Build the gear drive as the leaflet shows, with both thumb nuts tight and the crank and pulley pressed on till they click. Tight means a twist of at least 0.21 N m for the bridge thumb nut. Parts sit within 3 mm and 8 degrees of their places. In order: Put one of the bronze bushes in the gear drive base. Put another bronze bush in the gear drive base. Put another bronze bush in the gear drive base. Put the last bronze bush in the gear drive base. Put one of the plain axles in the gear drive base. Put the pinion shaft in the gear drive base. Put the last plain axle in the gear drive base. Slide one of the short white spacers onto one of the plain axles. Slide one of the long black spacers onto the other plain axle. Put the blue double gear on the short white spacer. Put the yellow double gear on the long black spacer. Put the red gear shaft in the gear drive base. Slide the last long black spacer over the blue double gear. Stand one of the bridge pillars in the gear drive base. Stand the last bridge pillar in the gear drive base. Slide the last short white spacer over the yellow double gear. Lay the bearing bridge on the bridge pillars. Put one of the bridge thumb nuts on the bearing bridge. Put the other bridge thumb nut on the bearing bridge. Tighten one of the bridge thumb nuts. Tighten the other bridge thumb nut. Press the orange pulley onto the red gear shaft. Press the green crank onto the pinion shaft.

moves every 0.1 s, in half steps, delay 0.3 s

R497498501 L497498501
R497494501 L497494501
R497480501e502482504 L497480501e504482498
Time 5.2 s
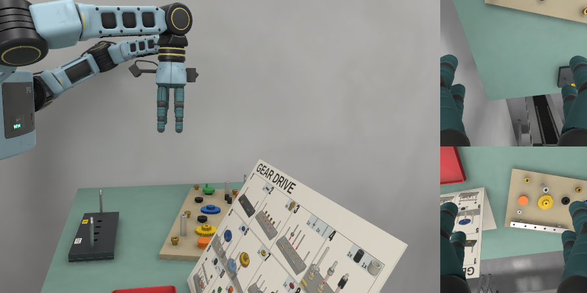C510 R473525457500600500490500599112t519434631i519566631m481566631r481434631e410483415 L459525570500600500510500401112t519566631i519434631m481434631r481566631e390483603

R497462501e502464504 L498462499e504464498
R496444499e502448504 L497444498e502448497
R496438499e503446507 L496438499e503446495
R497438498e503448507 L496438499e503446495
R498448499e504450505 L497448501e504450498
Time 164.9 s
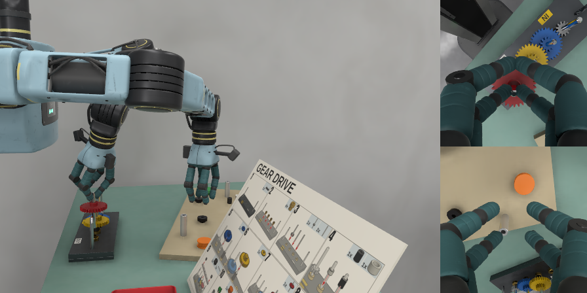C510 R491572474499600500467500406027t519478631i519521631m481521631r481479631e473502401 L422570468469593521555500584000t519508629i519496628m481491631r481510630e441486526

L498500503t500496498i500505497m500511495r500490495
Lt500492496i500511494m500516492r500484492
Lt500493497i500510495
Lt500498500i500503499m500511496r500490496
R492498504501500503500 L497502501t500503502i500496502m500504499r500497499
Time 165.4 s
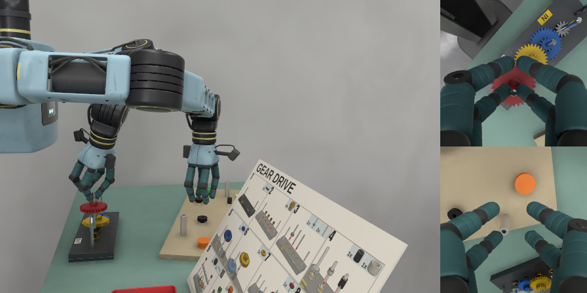C510 R491572474499600500467500406027t519478631i519521631m481521631r481479631e473502401 L422570468469593521555500584000t519509629i519494629m481490631r481510631e441486526

R476490515503500507500 L496514502499498502500t500502501
R454488529504500512500 L498524503497496501500i500498501
R428506546507500519500 L498530503t500496498i500505498m500511495r500490496
R416532557507500522500 L499530502t500492497i500511495m500516492r500484493
R427556547507500519500 L497524501t500493497i500511495
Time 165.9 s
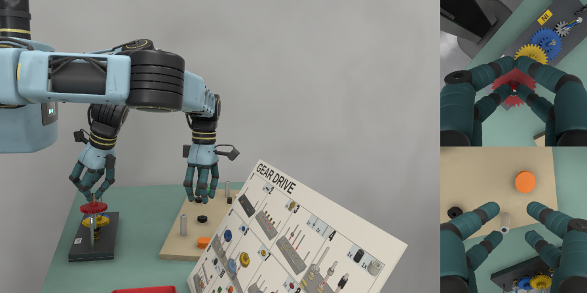C510 R491572474499600500467500406027t519478631i519521631m481521631r481479631e473502401 L422570468469593521555500584000t519509630i519494629m481490631r481510631e441487526

R452562532505500513500 L497516501t500498499i500504498m500510495r500490495
R477544513 L497512501t500503501i500497501m500504499r500497499
R489522505 L498508499
L498506499
Lt500497498i500505497m500510495r500490495
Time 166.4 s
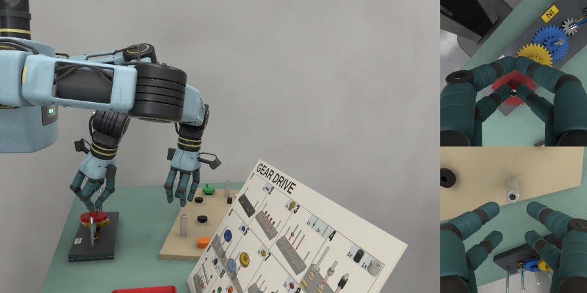C510 R476578484485599505467499406027t519478631i519521631m481521631r481479631e473508408 L422576469468593519553501585000t519507629i519495628m481491631r481510631e442490525

Lt500492497i500511495m500516492r500484492
hold
Lt500498500i500504499m500510496r500490496
Lt500503501i500497502m500503499r500496499
L499504502i500497501
L499508502m500504498
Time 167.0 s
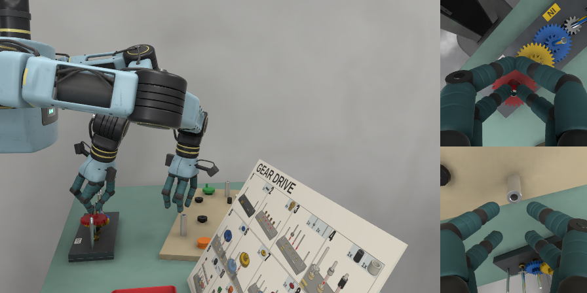C510 R475581485484599506467500406027t519478631i519521631m481521631r481479631e473510408 L422578469468593519553501585000t519508629i519495628m481491631r481510631e442490525

L497510501t500496498i500505497m500510495r500490495
L497510501t500492496i500511494m500516492r500484492
L497510501i500511495
L497508501t500498500i500504499m500510496r500490496
Lt500503502i500497502m500504499r500497499
L498502499
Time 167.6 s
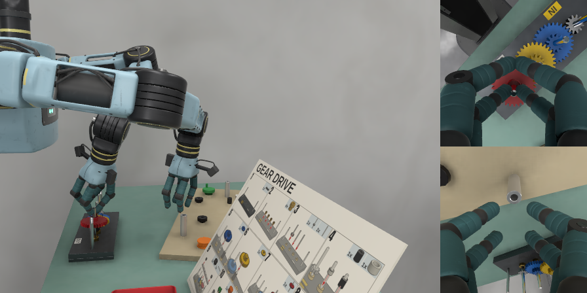C510 R475581485484599506467500406027t519478631i519521631m481521631r481479631e473510408 L422579469468593519553501585000t519508629i519495628m481491631r481510630e442491525

Lm500504498
Lt500496498i500505497m500510495r500490495
Lt500492496i500511494m500516492r500484492
Lr500484493
R497502501 Lt500498499i500503499m500509496r500491496
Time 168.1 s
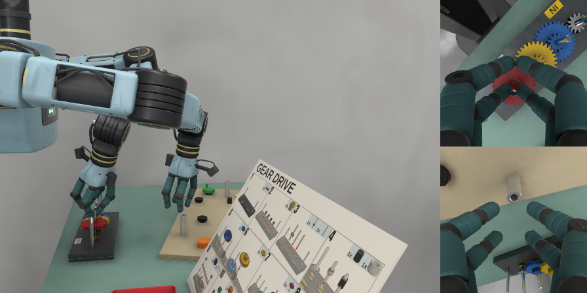C510 R475581485484599506467500406027t519478631i519521631m481521631r481479631e473510408 L422581469468593519553501585000t519510630i519493629m481490631r481511631e442492524

R498510499 L497502501t500503501i500497502m500504499r500497499
R498522499 L497506501i500496501m500503499
R498536499 Lt500504501i500495501m500501499r500499499
R498542499t500505500i500496500m500495500r500505500 Lt500505501i500492502m500496500r500503500
R498534499 Lt500506501i500491502m500494500r500506500
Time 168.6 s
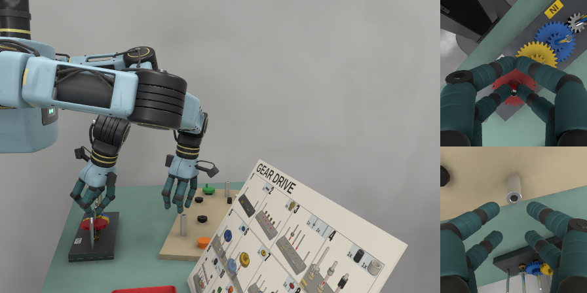C510 R475582485484599506467500406027t519478631i519521631m481521631r481479631e473510408 L422581469468593519553501585000t519509629i519495629m481490631r481510630e442492524

R499520502500500500500t500505500i500496500m500495500r500505500 Lt500504501m500494500r500506501
Rt500504500i500496500m500496500r500504500 Lr500504501
R497502501t500502499m500497499r500503499
Rt500505498i500492497m500491497r500508497
Rt500509497i500486495m500486495r500514495
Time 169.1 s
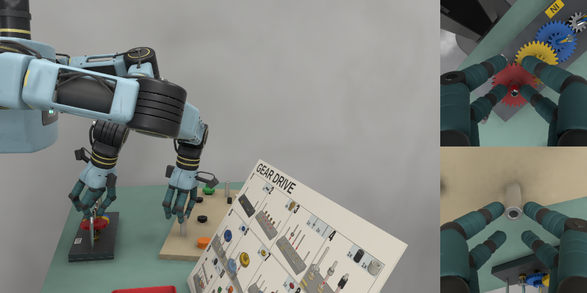C510 R475589485484598506467500406018t519483631i519517631m481516631r481484631e472513409 L422581469468593519553501585015t519516631i519485631m481484631r481516631e442492524

Rt500510496i500485494m500486494r500514494
hold
Rt500510497
Rt500509497m500493497r500507497
R497494501i500485494
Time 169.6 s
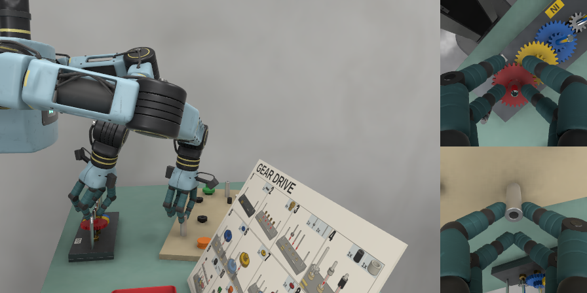C510 R475589484484598506467500406012t519486630i519514630m481506628r481494628e472514409 L422581469468593519553501585017t519516631i519484631m481483631r481517631e442492524

R499486502i500486495 L497494501
R500464500t500507497i500488495m500495498r500505498 L497478501
R507440497t500506498i500489496m500496499r500504499 L499458502
R521414495i500490496m500497499r500503499 L497432501
R539398488t500505498i500490497m500498499r500502499 L506420509500504500500t500504500i500496500m500496500r500504500
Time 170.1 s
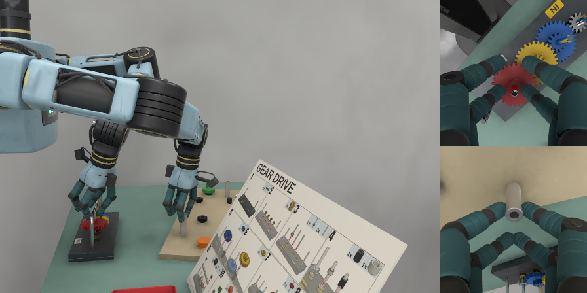C510 R475588485484598506467500406012t519487630i519515630m481506628r481494628e472513409 L422581469468593519553501585017t519516631i519484631m481483631r481517631e442492524

R562396484i500492497r500501499 L538426537500518500500
R579406479t500504499i500493498m500499500 L573446571500534500500
R597426474m500499500r500501500 L601468597502546501500
R604448474i500492497 L612486609502550501500
R592480475 L614498613503554499500
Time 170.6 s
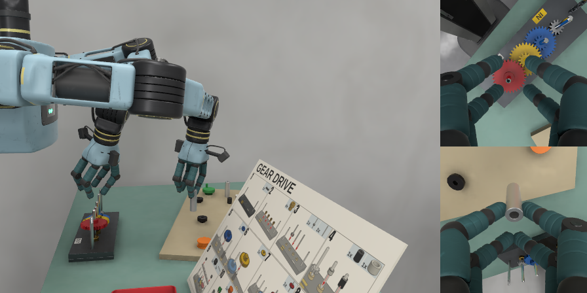C510 R481571483484599506467500406012t519486630i519515631m481507628r481493628e473506406 L424568470469593520556501583022t519519631i519481631m481481631r481519631e441485529

R568504481t500504499i500493498m500500499r500501500 L613504612503554499500
R537514489t500503499i500495498m500502500r500499500 L613506612503554499500
Rt500502499i500497499m500503501r500497501 L613510612501554498500
Rm500503501 L613512615502554497500
R498500499m500502501 L613516615502554497500
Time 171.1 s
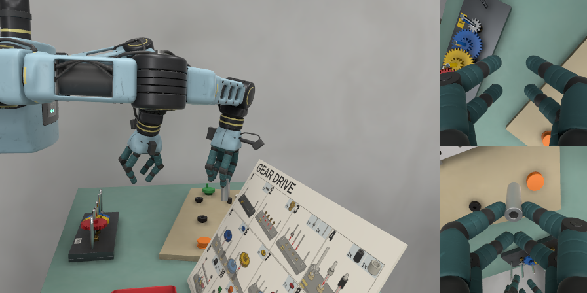C510 R502562477483598506467500406013t519486631i519515631m481507629r481493629e473502407 L450565495478593530584502555024t519520631i519480631m481479631r481521631e437483543

Rt500504499i500493498m500497499r500503499 L614520613502554497500
Rt500507498i500489496m500493497r500506497 L613524612502554497500
Ri500488496m500493497r500507497 L613528612502554497500
Ri500489496r500504498 L611530611502554497500e498524513
Rt500505498i500492497m500499500r500501500 L611536611502554497500
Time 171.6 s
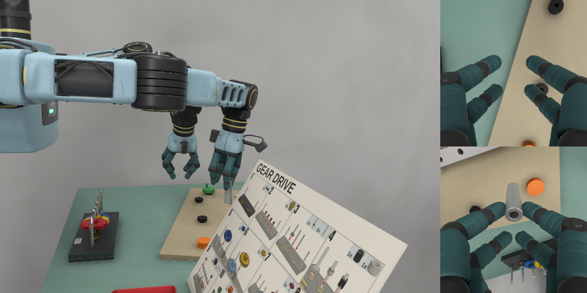C510 R504563477484598506467500406013t519486631i519515631m481510630r481491630e473503408 L473568516490593535597502522025t519520631i519480631m481479631r481521631e434486552

Rt500504499i500494498m500501501r500499501 L609544610501554496500
Rt500503499i500495498m500502501r500498501 L606556608501552496500
Rt500502500i500496499m500502501r500498501 L597566599501548496500
Ri500497499m500503501r500497501 L574574576502536497500
Rt500502499 L547570551503524495500
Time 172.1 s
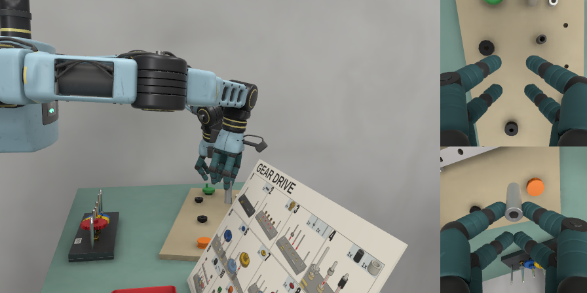C510 R504563477484599506467500406013t519486631i519515631m481507629r481492629e473503408 L500576542506593536598502480025t519520631i519480631m481479631r481521631e434492555

Rt500502499i500498499m500503501r500497501 L522548525503514495500
L508524510
Rt500501500
Rt500502500i500496499m500499500r500501500
Rt500503499i500494498m500498499r500502499
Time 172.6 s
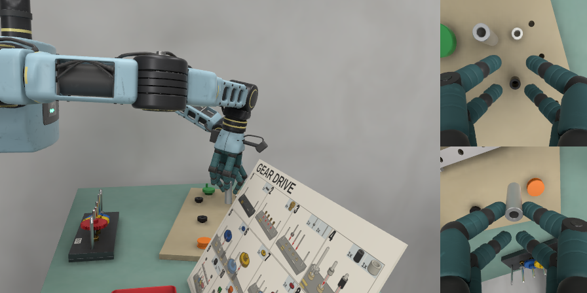C510 R504563477484598506467500406014t519486631i519516631m481511630r481489630e473503408 L513590555514593534591501460025t519520631i519480631m481479631r481521631e436506551

Ri500495499
Rt500502499i500497499m500499500r500501500 L497508498498500499500
Rm500501500r500499500 L497516498
Rm500502501r500498501 L497528498
Rt500501500i500498500 L498532499t500495500i500505500m500504500r500494500
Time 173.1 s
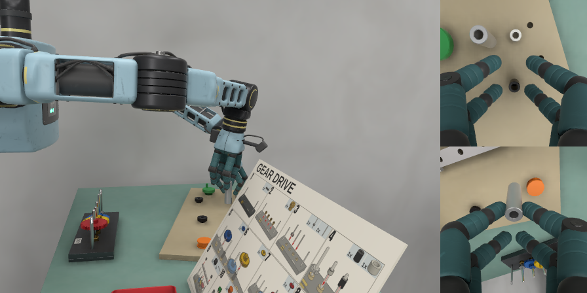C510 R504563477484598506467500406013t519486631i519515631m481510630r481490630e473503408 L513590555515593534591500459025t519520631i519480631m481479631r481521631e436507551

Ri500497499m500501500r500499500 L498526499
Rt500502500i500496499m500499500r500501500 L498516499t500495500i500505500m500504500r500494500
Rt500502499i500497499m500499500r500501500 Li500503500m500504500
Rm500501500r500499500 Lt500497499i500505498m500505499r500494498
Ri500498499m500501500r500499500 Lt500499500i500501500m500501500r500499499
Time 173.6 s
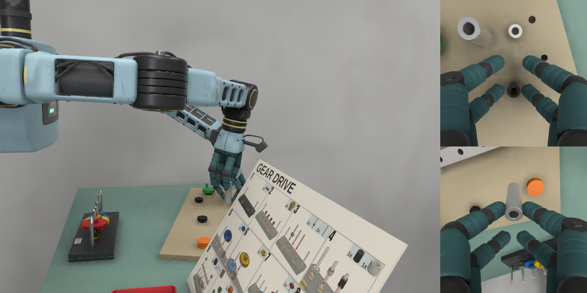C510 R504563477484598506467500406014t519485631i519516631m481511630r481489630e473503408 L513596555515593533591500459018t519517631i519483631m481482631r481517631e437511549

Lm500502500
Ri500497499 L497498498
Rt500504499i500493498m500496499r500504499
Rt500505498i500492497m500495498r500505498 Lm500502500
Ri500492497m500495498r500505498 Lr500499500
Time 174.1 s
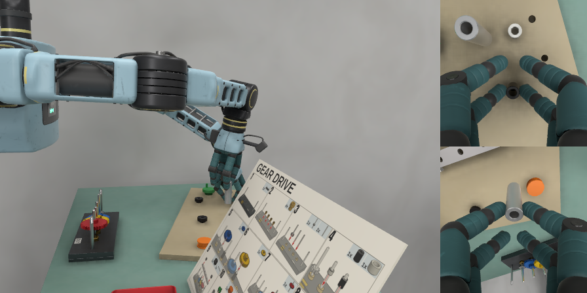C510 R504563477484598506467500406014t519486631i519516631m481511630r481488630e473503408 L514597555515593534591500459011t519514631i519486631m481484631r481514631e437511549

Rt500504499i500493498m500498499r500502499 L496494499m500502500
Rt500503500i500495499m500501501r500499501 L496486499
Rt500502500m500502501r500498501 L494466498
Ri500496499m500502501r500498501 L486442493500498500500r500498500
Rt500502499i500497499m500502501r500498501 L457420471500492500500
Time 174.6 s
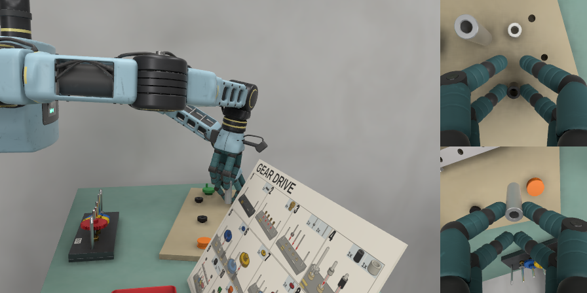C510 R504563477484598506467500406013t519486631i519515631m481507629r481492629e473503408 L514596555515593534591500459012t519514631i519486631m481486631r481515631e437511549

Rm500502501r500498501 L424408449500484500500
Rt500501499 L392414427500478500500e471410543
Ri500498499m500502500r500498500 L377428417499476502500r500498499
L369446412501474503500m500502499r500497499
L366458409499474504500
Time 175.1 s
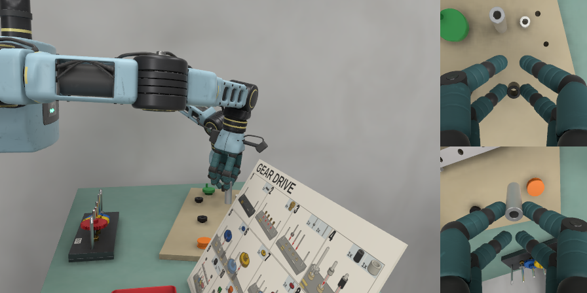C510 R504563477483598506467500406014t519486631i519515631m481510630r481490630e473503408 L508584551515593534593499462012t519514631i519486631m481486631r481515632e434500556

Rt500503500i500496499m500499500r500501500 L364466408499472504500
Rt500506498i500492497m500494498r500506498 L365470407499472504500
Rt500507498i500490496m500493497r500507497 L364474405499472504500e504474483
Rt500505498i500491497m500496498r500504498 L364478405499472504500e512478472
Rt500503499i500494498m500500501r500500501 L361482406501472503500r500497499e519482462
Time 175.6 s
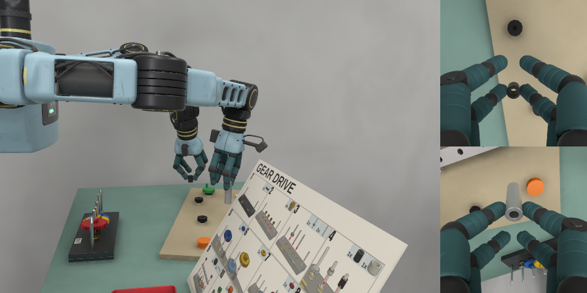C510 R504563477483598505467500406014t519485631i519516631m481511630r481488630e473503408 L481572532509593536598498479012t519514631i519486631m481486631r481514631e428486562

Ri500495498m500502501r500498501 L361488406501472503500
Rt500502500i500496499m500502501r500498501 L361492406501472503500
Rm500502501r500498501 L361498406499472504500
Ri500497500m500502501r500498501 L364504405499472504500m500503499
Rt500502499i500497499 L372514411498474503500
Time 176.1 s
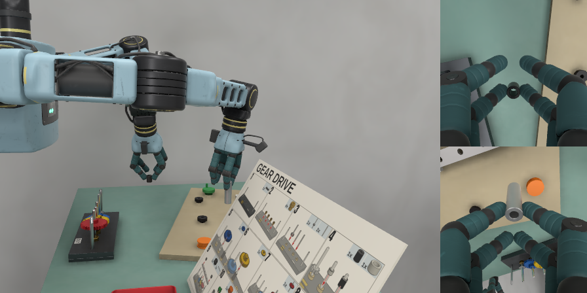C510 R504563477484598505467500406013t519486631i519515631m481508630r481492630e473503408 L449568510501593537600498501012t519514631i519486631m481486631r481514631e430481556

Rm500502500r500498500 L401532433498480503500
Ri500497499 L434542458498488503500
R497498501 L466534479
L486518493499496502500r500497498
hold
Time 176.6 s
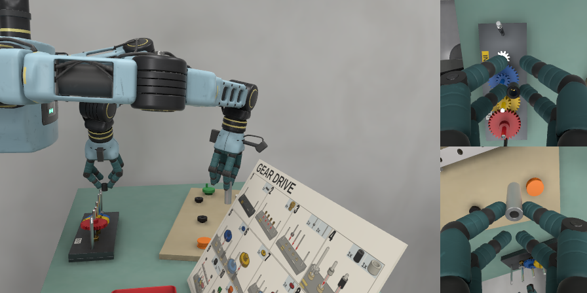C510 R504563477484598506467500406014t519486631i519516631m481510630r481490630e473503408 L424569494494593537598499518012t519514631i519486631m481486631r481514631e438484540

Rt500501500
Lr500497499
hold
Ri500498499 L497502501
L494508501498500503500
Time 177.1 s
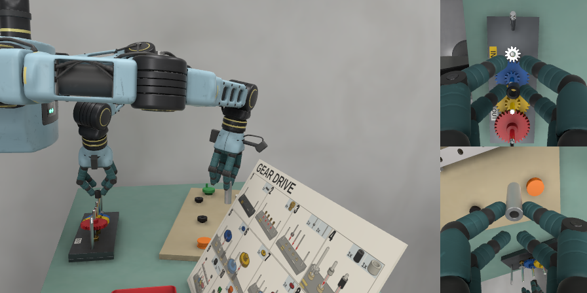C510 R504563477484598506467500406014t519485631i519516631m481511630r481489630e473503408 L420574491492593536598500521012t519514631i519486631m481486631r481514630e440487537

L493514503497500508500
L495516504
L498514503r500497500
L497512501
L498510499r500496500
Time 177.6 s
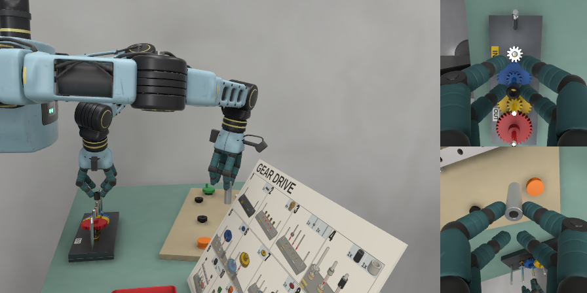C510 R504563477484598506467500406014t519485632i519516631m481511630r481489630e473503408 L420575491490593535598503521012t519514631i519486631m481486631r481514631e440488537

L498508499
hold
hold
hold
Lr500497498
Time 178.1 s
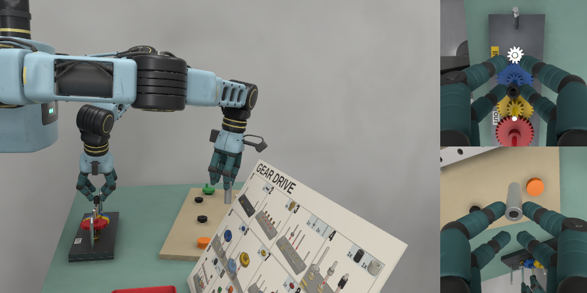C510 R504563477484598506467500406014t519485632i519516631m481511630r481489630e473503408 L420578491489593535598504521012t519514631i519486631m481486631r481514632e440490537

L497502501
L497514501
L497526501
L498534499m500504499
L498534499
L498526499
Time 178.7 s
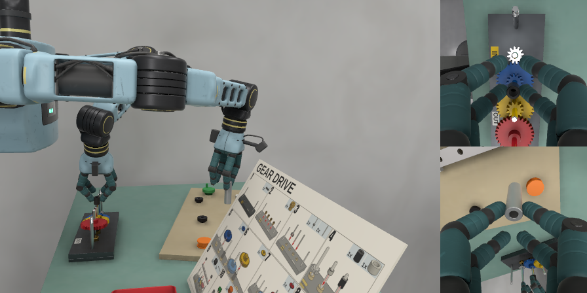C510 R504563477484598506467500406014t519485632i519516631m481511630r481489630e473503408 L420579491489593535598504521012t519514631i519486631m481486631r481514631e440491537

L497516501t500505500i500495500m500498499r500502499
Lm500497499r500503499
L497502501m500496499r500503499
Lt500502500m500497500r500503500
Lm500497501
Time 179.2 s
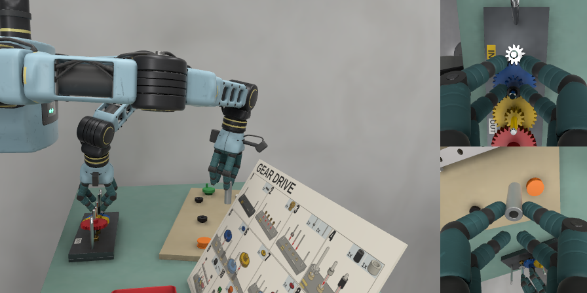C510 R504563477484598506467500406014t519485632i519516631m481511630r481489630e473503408 L420585491489593535598504521014t519515631i519485631m481486631r481515631e441494535

Lr500502501
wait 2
L497496501
L497478501e497480508
L499456502t500502500i500497500m500498500r500502500
L499428502
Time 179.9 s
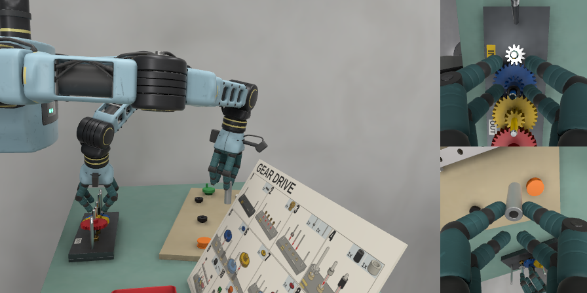C510 R504563477484598506467500406014t519485632i519516631m481511630r481489630e473503408 L420585491489593535598504521022t519519631i519481631m481481631r481519631e441494535

L509416508497498501500t500502500i500498500m500498500
L545424540489488498500
R491496503 L586444573480478494500
R469484513 L614466599475470490500
R440472525 L625480608473466489500
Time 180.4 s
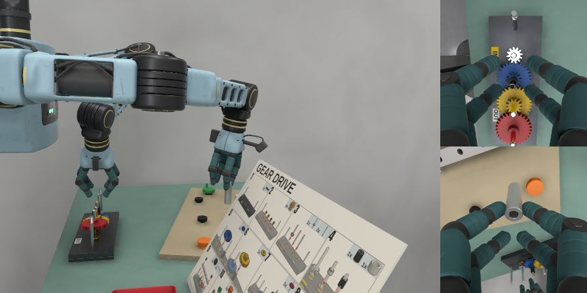C510 R504563477484598506467500406014t519485632i519516631m481511630r481489630e473503408 L421573492489593534598504522027t519521631i519478631m481479631r481521631e440488538

R399468538e499476497 L625490611475466488500
R368472549 L626494609475466483500e418516589
R348480554 L626498609476466482500
R341484557 L628502611477464480500
R341492557 L628506611477464480500
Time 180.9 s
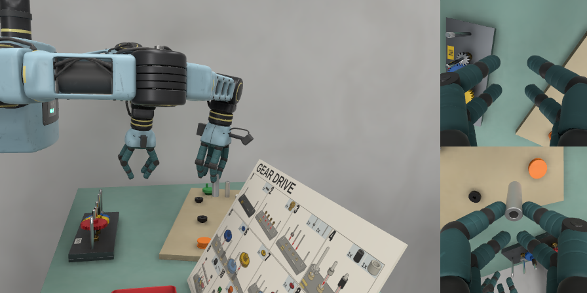C510 R493559481484599506467500406014t519485632i519516631m481511630r481489630e473501407 L446567512489599513591504542027t519522631i519478631m481479631r481521631e423484567

R343496558 L628508611478464478500
R341500557 L626512609480466477500
R340502558 L628514608481466475500e506530502
R338504557 L626518607484466474500
R341508557 L626522607484464474500
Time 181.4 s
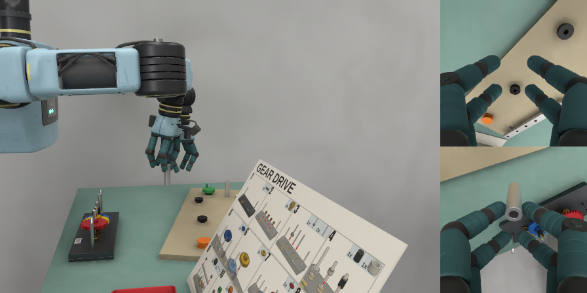C510 R460557494485599505467500406014t519485632i519516631m481511630r481489630e473497413 L474568535502600493577503564027t519522631i519478631m481479631r481521631e412490578

R341516557 L624530606485464473500
R349524552 L619538599486466474500
R378536541 L596548579490472476500
R416542528 L568550556493478481500
R455532513 L538538530
